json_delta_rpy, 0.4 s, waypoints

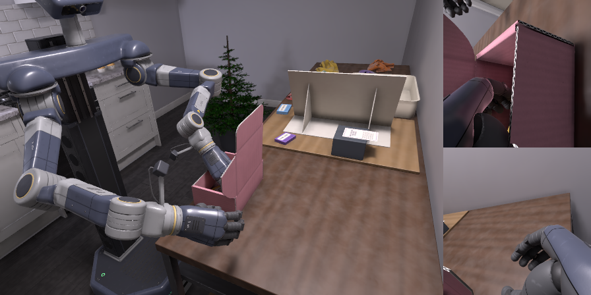R 705 -202 128, -2 84 -55, 100 2 0, 37, tips 15 21 124, 21 73 126, 4 73 125, -13 73 122, -27 75 110. L 592 8 26, 31 36 -88, -72 69 3, 76, tips 15 -1 125, 21 -92 125, 4 -92 126, -13 -92 122, -27 -92 108. Base. Camera 968 -622 587, -46 74 -49, 87 49 -8

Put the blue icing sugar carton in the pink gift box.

{"right": {"position": {"x": -0.1, "y": -0.1, "z": 0.1}, "thumb": {"thumb_x": 0.7, "thumb_y": -0.8, "thumb_z": 0.6}, "index": {"index_x": 0.0, "index_y": -0.2, "index_z": 0.0}, "ring": {"ring_x": 0.0, "ring_y": -0.1, "ring_z": 0.0}, "little": {"little_x": -0.1, "little_y": 0.7, "little_z": 0.0}}, "left": {"position": {"x": -5.3, "y": 0.2, "z": 57.8}, "thumb": {"thumb_x": 0.1, "thumb_y": -0.3, "thumb_z": 0.0}, "index": {"index_x": 0.0, "index_y": -1.0, "index_z": -0.1}, "middle": {"middle_x": 0.1, "middle_y": -0.6, "middle_z": -0.1}, "ring": {"ring_x": 0.1, "ring_y": 0.0, "ring_z": -0.2}, "little": {"little_x": -0.6, "little_y": -2.5, "little_z": -1.1}}, "base": {"forward": 0.3, "left": 0.2, "turn_left": 0.0}}
